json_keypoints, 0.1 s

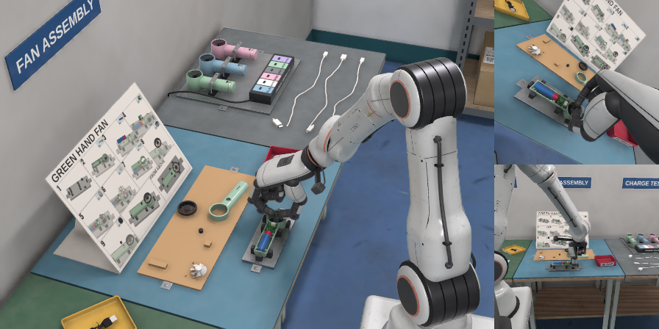R 431 -327 831, 1 0 -100, 100 -7 1, 0, tips 24 51 155, 26 80 157, 9 64 89, -14 61 80, -31 59 72. Base. Camera 152 858 2018, 22 -73 -64, -96 -26 -2
{"arm": {"points": [430.1, -327.7, 950.8, 421.4, -326.7, 830.7, 441.3, -328.2, 830.9], "thumb": [24.4, 50.8, 154.6], "index": [26.1, 80.1, 156.6], "middle": [9.3, 64.1, 89.2], "ring": [-14.3, 61.5, 79.6], "little": [-31.2, 59.4, 72.5]}, "base": [0.0, 0.0, 0.000]}

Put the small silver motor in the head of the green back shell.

{"arm": {"points": [430.4, -328.2, 952.2, 421.7, -327.2, 832.1, 441.7, -328.7, 832.3], "thumb": [24.4, 49.8, 154.6], "index": [26.1, 81.1, 156.7], "middle": [9.3, 64.1, 89.1], "ring": [-14.5, 61.9, 79.3], "little": [-30.6, 59.4, 72.5]}, "base": [-0.1, 0.1, 0.000]}
